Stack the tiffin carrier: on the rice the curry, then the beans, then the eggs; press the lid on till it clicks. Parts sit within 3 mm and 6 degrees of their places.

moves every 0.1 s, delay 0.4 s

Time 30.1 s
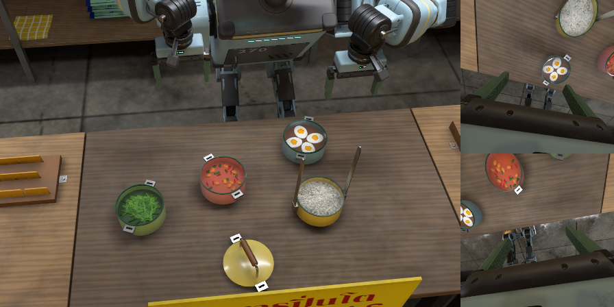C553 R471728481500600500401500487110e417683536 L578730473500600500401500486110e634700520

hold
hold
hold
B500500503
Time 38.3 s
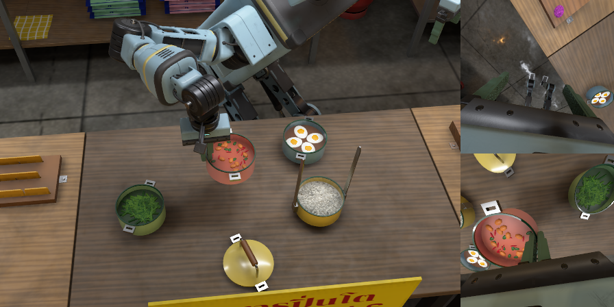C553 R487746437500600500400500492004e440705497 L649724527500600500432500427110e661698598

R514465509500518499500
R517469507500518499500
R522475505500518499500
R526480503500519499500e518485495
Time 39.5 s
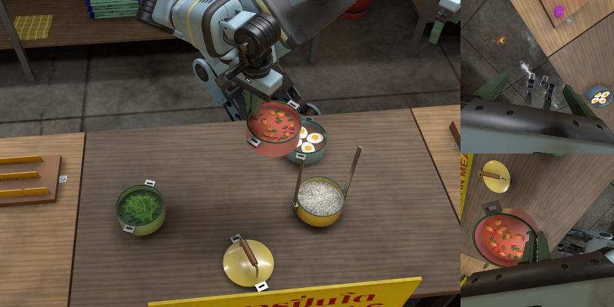C553 R516716443500600501426499567004e460682494 L649724527500600500432500427110e661698598

R543501496499518499500e531497483
R540500497499517499500e530498486
R535499497499515499500e527500487
R525500498499511499500e520502490
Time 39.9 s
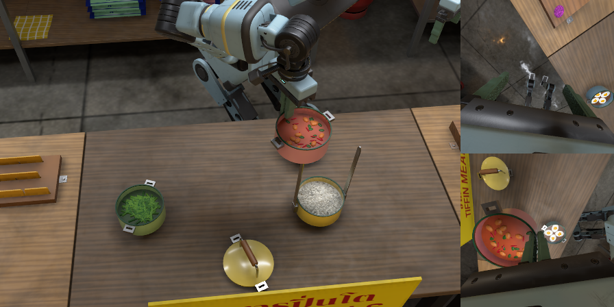C553 R536716441500600501448499586004e472681484 L649724527500600500432500427110e661698598

R515500499499507499500e512501494
R507499500
R502498500
hold
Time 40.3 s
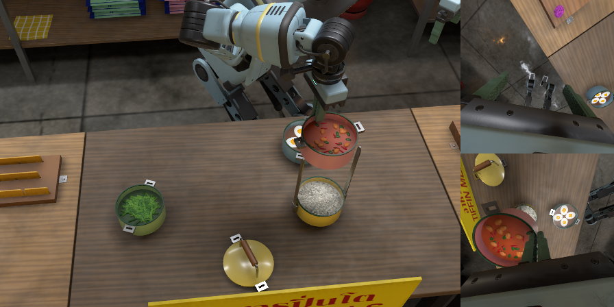C553 R553717439500600500472500596004e488680476 L649724527500600500432500427110e661698598

hold
hold
hold
hold
R499498500499500500500
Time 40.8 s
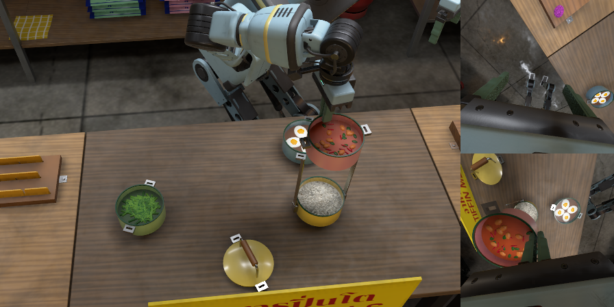C553 R555717439501600500475500597004e489681475 L649724527500600500432500427110e661698598

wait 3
R501504500
R501511501498499500500
R501521500498499501500
R501526499
R501525499
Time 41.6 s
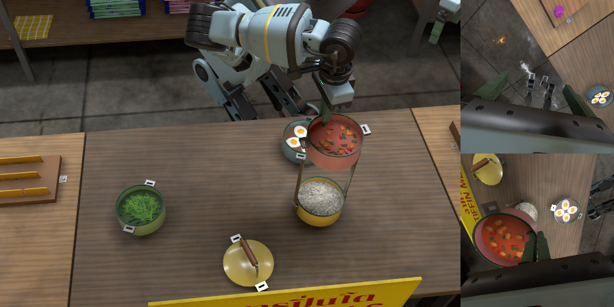C553 R555717439500600500475500597004e489680475 L649724527500600500432500427110e661698598

R500518500
R500514501
R500513501
R500518500
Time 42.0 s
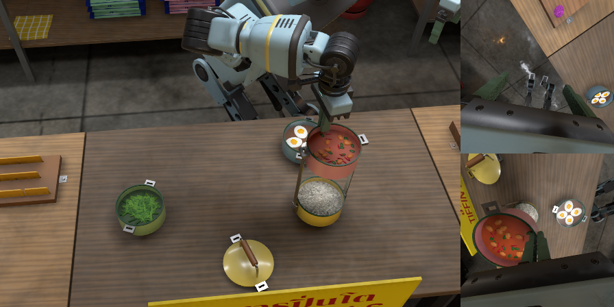C553 R555727439499600499474501596004e487682474 L649724527500600500432500427110e661698598

R500525499
R500533499
R500539500
R500542500
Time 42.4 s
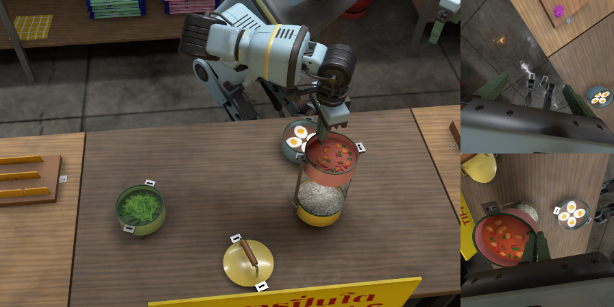C553 R555735439499600499474501596004e486685472 L649724527500600500432500427110e661698598

R500540499
R500533500
R500524500
R500515500
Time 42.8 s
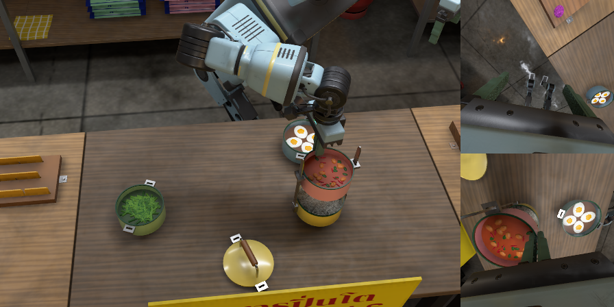C553 R555751439499600499474501596004e484689469 L649724527500600500432500427110e661698598

R500509500
R500504500
hold
hold
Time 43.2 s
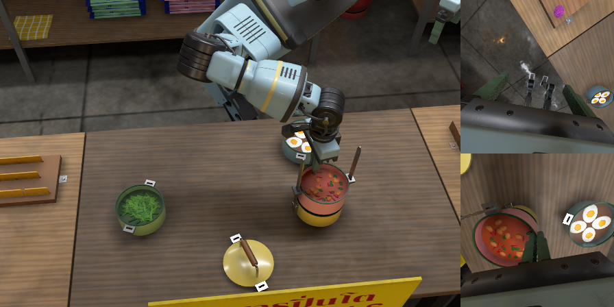C553 R555765439499600499474501596004e484693465 L649724527500600500432500427110e661698598

R500500500500500500520
hold
hold
hold
R500497500
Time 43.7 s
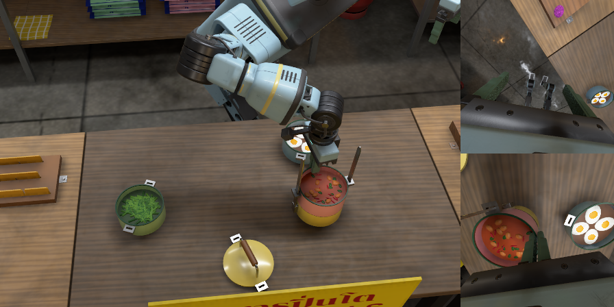C553 R555767439499600499474501596004e485694465 L649724527500600500432500427110e661698598

R500490500
R499478500
R497465500
R489459499501497499500
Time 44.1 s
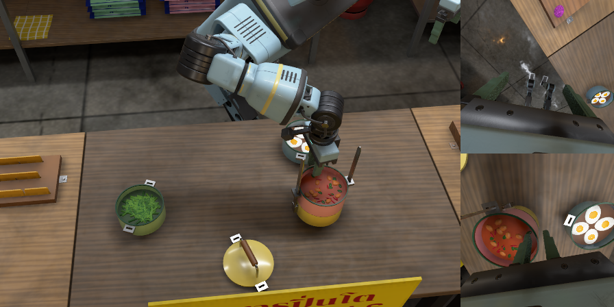C553 R555767439499600499474501596024e485693465 L649724527500600500432500427110e661698598

R476459497501494499500e476504507
R463469495500492500500
R453482493500490501500
R447494492500488501500
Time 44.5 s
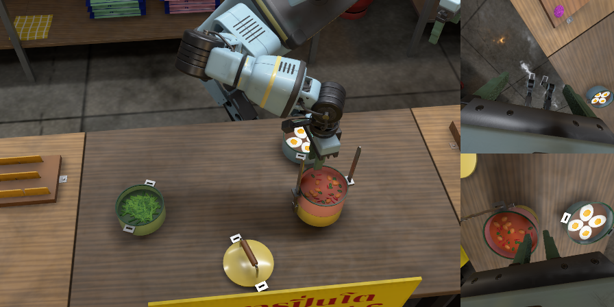C553 R555757439499600499474501596024e484691467 L649724527500600500432500427110e661698598

R445501491500487500500
R451504492500489501500
R461505494500491501500
R468505495500493501500
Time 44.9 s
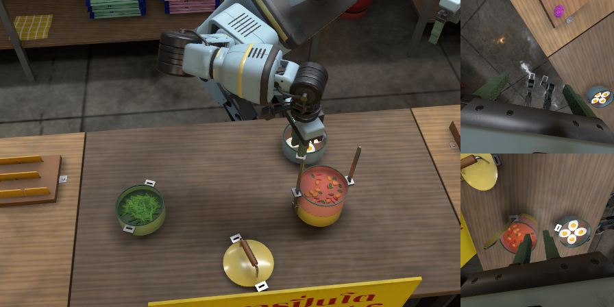C553 R540743437500600500462500593024e470696470 L649724527500600500432500427110e661698598

R470506495500494501500
R473506496500494501500e489527501
R477506497500494501500e487508510
R478505497499495501500e486494516
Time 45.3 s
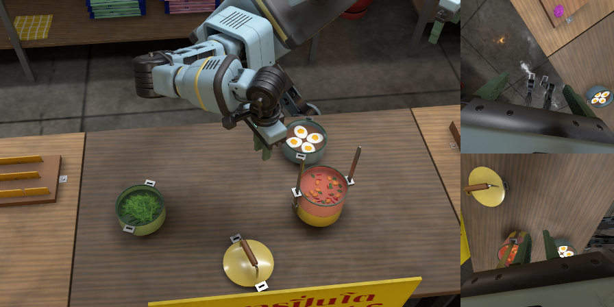C553 R519744434501600500447501585024e455714470 L649724527500600500432500427110e661698598

R479506497500495501500e485487520
R478506497500495501500e486482523
R467509495500493500500e483475533
R455513494500490500500e481477539
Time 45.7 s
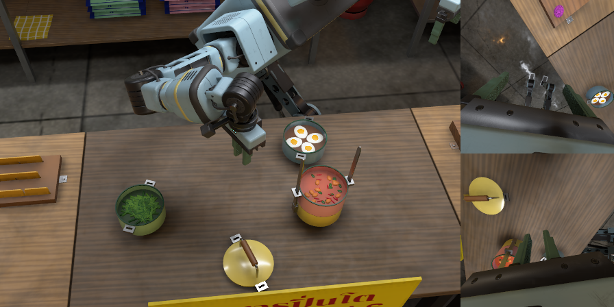C553 R507746433501600500439501580024e449726471 L649724527500600500432500427110e661698598

R448514493500488500500e483488534
R448515492500487500500
R448515491499487500500
R448514492499488501500
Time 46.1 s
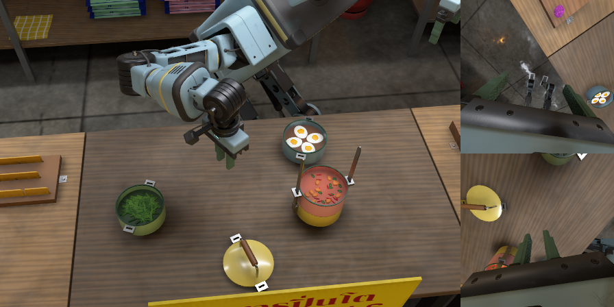C553 R496750431500600500432500574024e442718482 L649724527500600500432500427110e661698598

R448514493500488501500
R449515492500487500500
R449515492500487500500
R449514492500488501500
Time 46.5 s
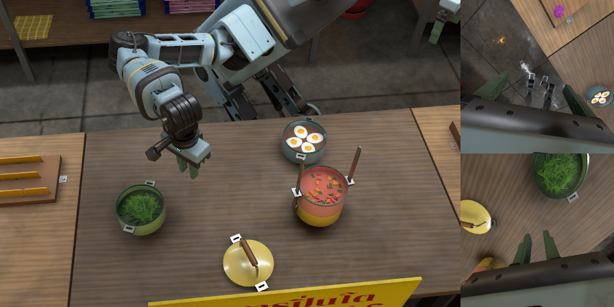C553 R473756428501600500420501560024e436715495 L649724527500600500432500427110e661698598

R451513492499489501500
R456512493499489501500
R468509495500492501500
R481506497500495501500
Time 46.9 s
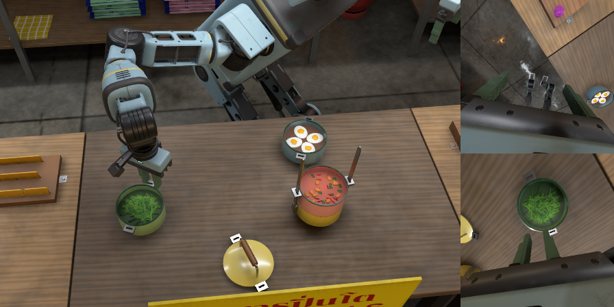C553 R449763425501600500410501543024e433718500 L649724527500600500432500427110e661698598

R492503498
R498500499
hold
hold
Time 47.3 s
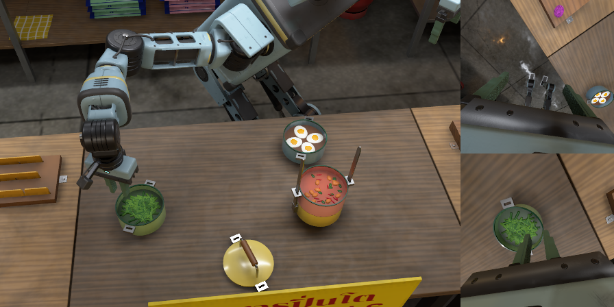C553 R430768423501600500404501529024e432721500 L649724527500600500432500427110e661698598

hold
R501505501
R501511502
R501518502
R501524501
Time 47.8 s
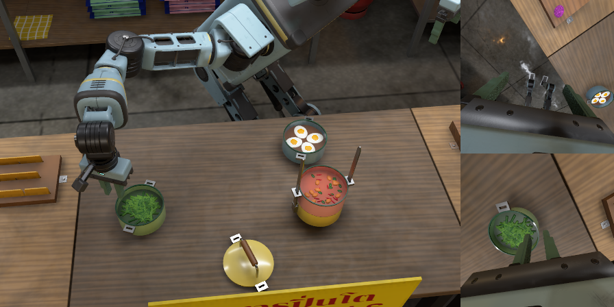C553 R428768422500600500404500527024e432721499 L649724527500600500432500427110e661698598

R501521501
R500514500
R500506500
hold
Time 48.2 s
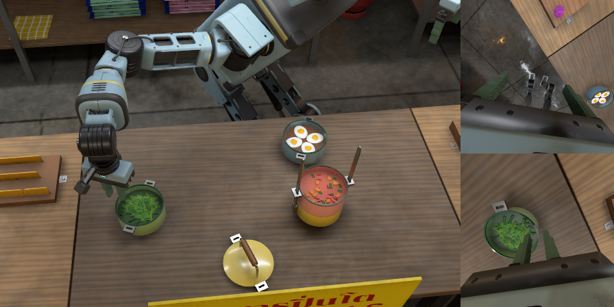C553 R429774423500600500404500527024e431723501 L649724527500600500432500427110e661698598

hold
R500500500500500500476
hold
hold
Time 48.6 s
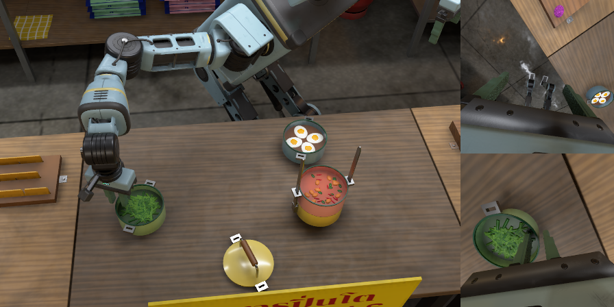C553 R429780423500600500404500527024e431724501 L649724527500600500432500427110e661698598

hold
hold
hold
hold
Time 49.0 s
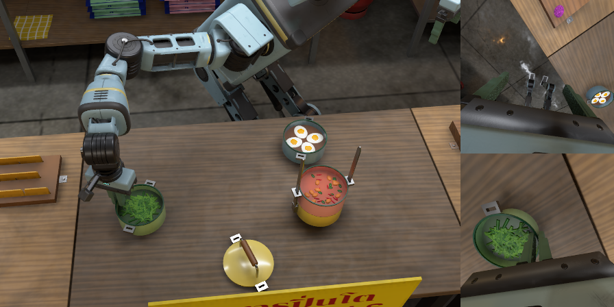C553 R429780423500600500404500527004e431724501 L649724527500600500432500427110e661698598

R500500500500500499500
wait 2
R500494500
R500485500500502499500
R502471501500505499500e501495500
R505458502500507500500e502492500
R513452503499509500500e504486500
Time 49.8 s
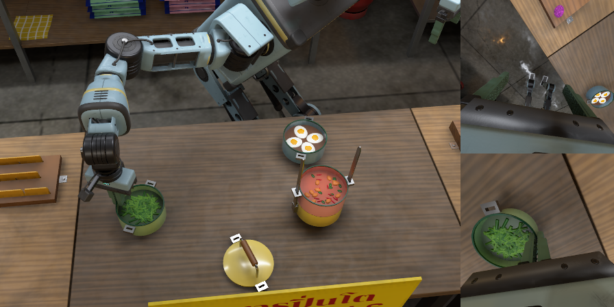C553 R429779423500600500404499527004e431723501 L649724527500600500432500427110e661698598

R522453504499510499500e505485500
R531458506500510499500e507479501
R538464507500510499500e509474502
R543469508500510499500e509477501
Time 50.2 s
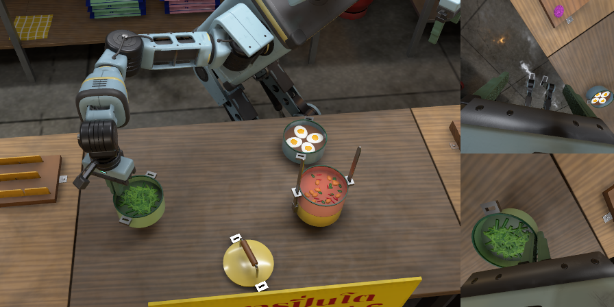C553 R430765423499600500406499535004e432721500 L649724527500600500432500427110e661698598

R545471508500510499500e509481499
R545472508500510499500e513474501
R545472508500511499500e516472501
R546471508500511499500e516476498
